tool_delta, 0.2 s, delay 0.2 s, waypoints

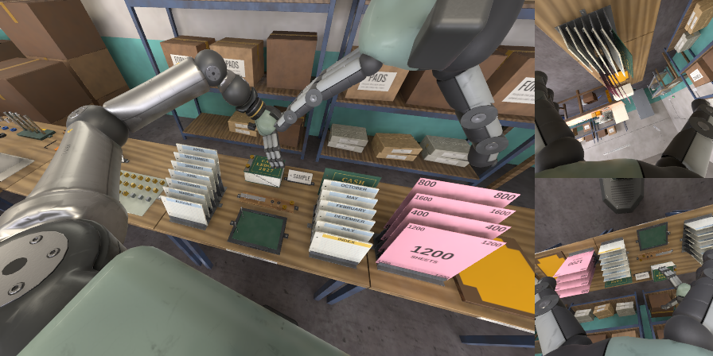R 121 133 175, 0 100 0, -91 0 41, 126, tips 0 -102 125, 23 102 129, 0 102 129, -23 102 129. L 80 367 491, 70 71 0, 40 -39 83, 126, tips 0 102 125, 23 -100 130, 0 -100 130, -23 -100 130. Base. Camera 819, 0 75 66, 100 0 0

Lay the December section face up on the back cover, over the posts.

R500500500500500500500t500500500i500500500m500500500r500500500 L476509526501504497500t500500500i500499499m500499499r500499499 B500500500
